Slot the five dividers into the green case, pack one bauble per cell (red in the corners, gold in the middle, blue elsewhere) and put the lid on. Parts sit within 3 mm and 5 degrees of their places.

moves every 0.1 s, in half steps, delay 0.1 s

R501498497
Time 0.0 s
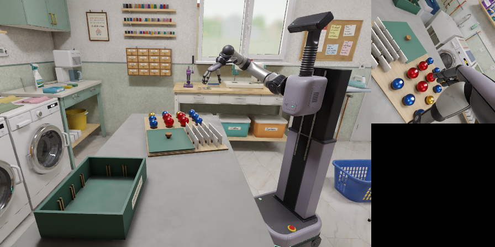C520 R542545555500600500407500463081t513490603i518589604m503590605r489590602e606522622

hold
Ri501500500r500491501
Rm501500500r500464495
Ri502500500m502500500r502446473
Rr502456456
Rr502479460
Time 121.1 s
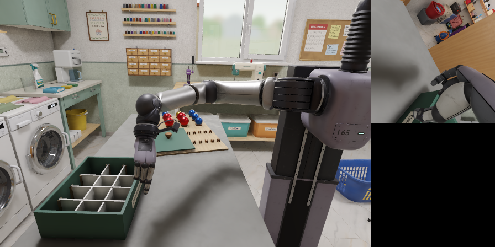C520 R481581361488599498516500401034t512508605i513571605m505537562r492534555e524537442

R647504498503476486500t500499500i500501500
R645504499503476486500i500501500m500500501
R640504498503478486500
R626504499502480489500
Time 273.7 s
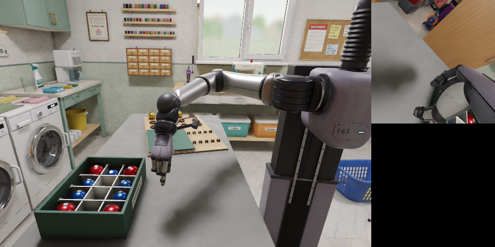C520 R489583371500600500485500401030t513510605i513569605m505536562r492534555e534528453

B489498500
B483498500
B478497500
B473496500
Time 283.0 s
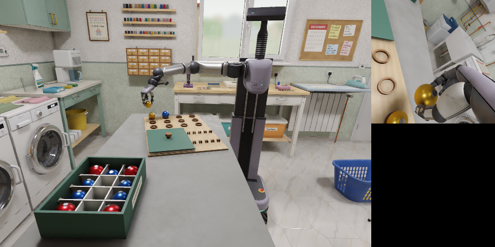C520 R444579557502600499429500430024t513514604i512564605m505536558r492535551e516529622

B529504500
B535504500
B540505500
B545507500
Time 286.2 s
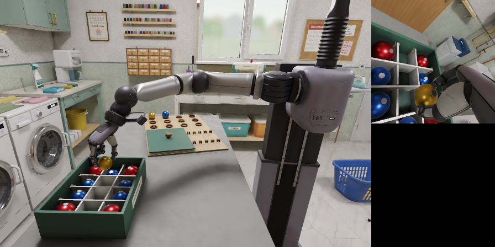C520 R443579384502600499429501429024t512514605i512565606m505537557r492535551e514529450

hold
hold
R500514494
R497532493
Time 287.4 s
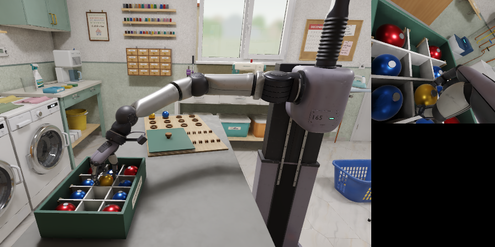C520 R442595383502600499429500429025t512514605i512564606m505537557r492535551e514531445

R502502499t499498500i500502500
Rt500497500i500503500
Rt500497500
Rt500497500
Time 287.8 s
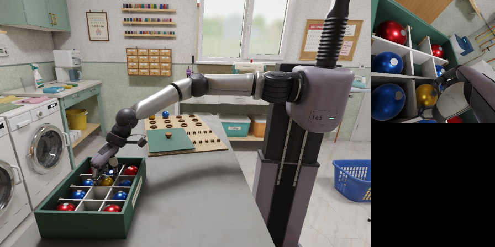C520 R442597383502600499429500429027t512513605i512567606m505537557r492535551e514531444

Rt500496500
hold
Rt500495500i501502500
hold
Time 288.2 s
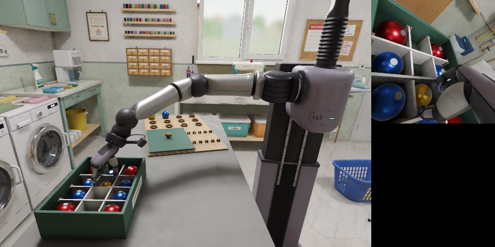C520 R442597383502600499429500429028t512512605i512568606m505537557r492535551e514532444

Rt499494500
Ri500502500
R504492500t499493500
R504482500i500503500
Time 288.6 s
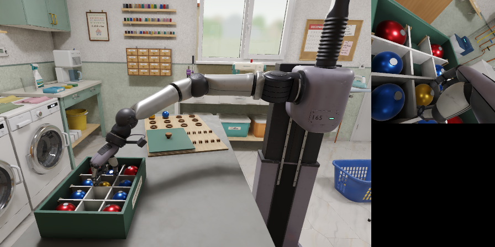C520 R442597383502600499429500430028t513512605i513568606m505537557r492535551e514532444

R504472500t499493500
R504464500t499493500
R504454500
R503440501t499497500i500499500
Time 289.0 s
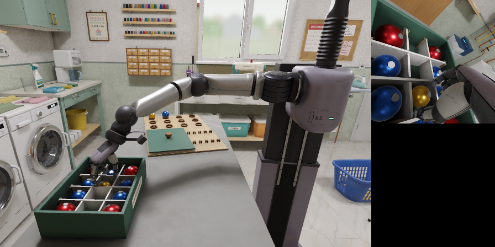C520 R442594383502600499429500429033t512508605i513570606m505537557r492535551e514531445

R506428511500496500500t500499500i500502500m500500503r500500502
R516424530501488502500t501502500i500501500m500499504r500499503
R526436558501478502500r500499503
R537460587501466502500m500500502r500500502
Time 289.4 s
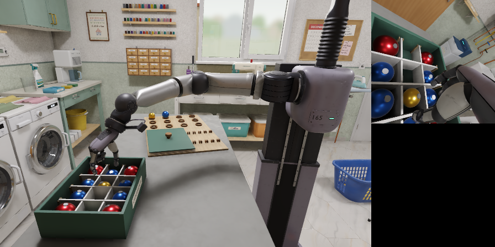C520 R443584384501600499431500428037t512505605i512571606m505537559r492534553e515530450

R545484607500460500500m500500502
R548500616500456500500r500500501
R550506620500454500500
R552508619500452500500
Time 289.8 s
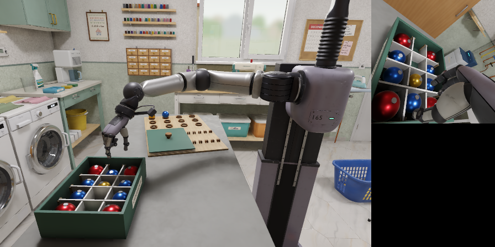C520 R449579400500600500446500416035t513507605i512571606m505536562r492534555e519529464

R552510619500452500500
R552510619500452500500
R552510621500452500500
R550508622500452500500
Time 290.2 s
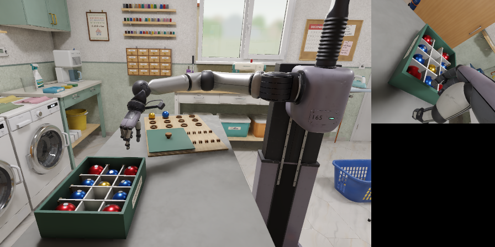C520 R456580420500600500470500405035t513507605i512571606m505536563r492534555e527532476

R549508618500452500500
R548508615500454500500
R542506600500460500500
R534504579502468499500
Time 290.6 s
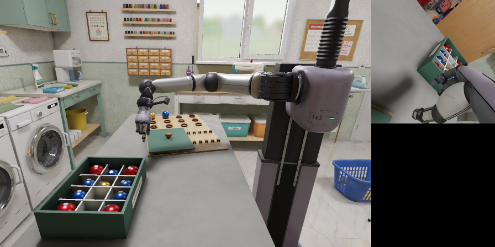C520 R464582439499600500496500400035t513507605i512571606m505536563r492534555e533534484

R524502553502478499500
R515500529
hold
hold
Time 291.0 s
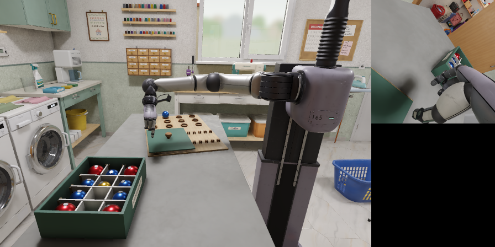C520 R468583450499600500511500401035t513507605i512571606m505536563r492534555e536535486

hold
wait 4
R502498495
hold
hold
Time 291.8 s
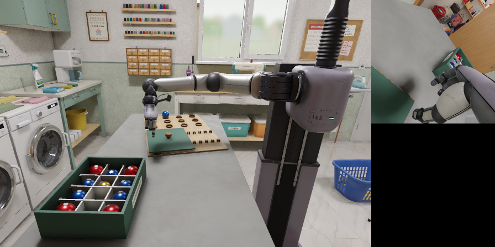C520 R469583450500600500511500401035t513507605i512571606m505536563r492534555e536534486

hold
hold
B498500500
B492499500
B484497500
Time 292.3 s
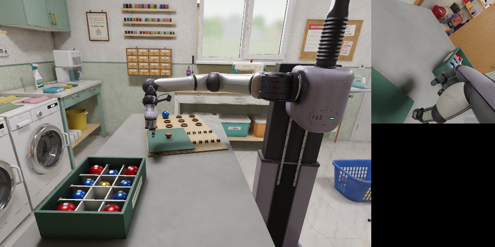C520 R469583450500600500511500401035t513507605i512571606m505536563r492534555e536534487

B475496500
B467495500
B460494500
B453493500
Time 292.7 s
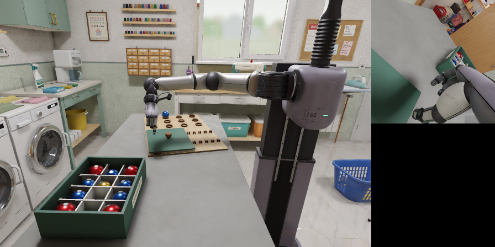C520 R469583460500600500511500401035t513507605i512571606m505536563r492534555e536534497

B447492500
B443492500
B439491501
B435490501
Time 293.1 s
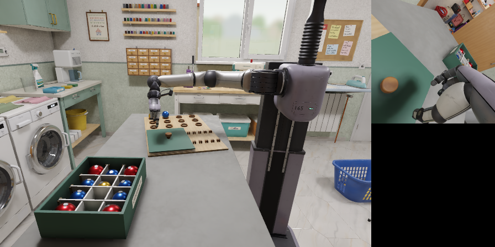C520 R469583484500600500511500401035t513507605i512571606m505536563r492534555e536534520

B433490500
B432490500
B432490500
B433490500
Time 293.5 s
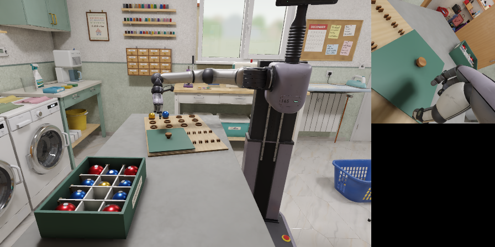C520 R469583513500600500512500401035t513507605i512571606m505536563r492534555e536534550

B435491500
B439491500
B443491500
B448492500
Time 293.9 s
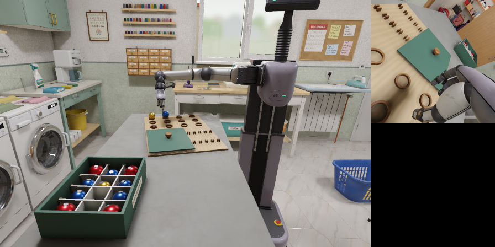C520 R469583543500600500511500401035t513507605i512571606m505536563r492534555e536534579

B454493501
B462494501
B469496500
B476497500
